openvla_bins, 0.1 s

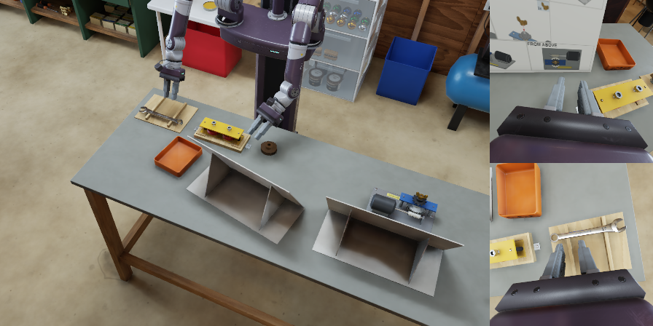R -316 -285 1992, -16 90 40, -91 -30 30, 28. L 38 -114 1854, -63 78 6, -67 -57 48, 28. Base. Camera 1452, 1 -65 -76

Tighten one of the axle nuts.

138 132 123 134 132 134 75 135 132 124 128 126 124 76 128 128 128
